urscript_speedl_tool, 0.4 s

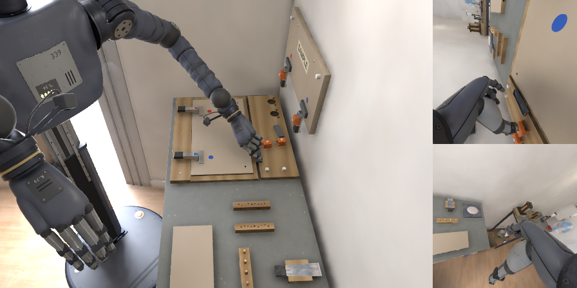R -221 481 272, 0 100 0, 77 0 -63, 96, tips 15 -12 123, 21 106 124, 4 106 125, -13 107 122, -28 104 102. L 140 863 810, 72 70 3, -4 0 100, 53, tips 15 0 124, 15 -93 125, 7 -43 74, -10 -40 66, -21 -39 60. Base. Camera 1783, -1 72 69, 100 1 0

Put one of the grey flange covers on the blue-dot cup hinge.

speedl(in_tool([0.000, 0.000, 0.000, 0.00, 0.00, 0.00]), a=5) # right
rq_move(0) # right
set_thumb([0.000, 0.000, 0.000]) # right
set_index([0.000, 0.000, 0.000]) # right
set_middle([0.000, 0.000, 0.000]) # right
set_ring([0.000, 0.000, 0.000]) # right
set_little([0.000, 0.000, 0.000]) # right
speedl(in_tool([0.039, -0.002, 0.035, 0.00, 0.00, 0.00]), a=5) # left
rq_move(116) # left
set_thumb([0.000, 0.000, 0.000]) # left
set_index([0.000, 0.000, 0.000]) # left
set_middle([0.000, 0.000, 0.000]) # left
set_ring([0.000, 0.000, 0.000]) # left
set_little([0.000, 0.000, 0.000]) # left
set_base([0.000, 0.000, 0.000])
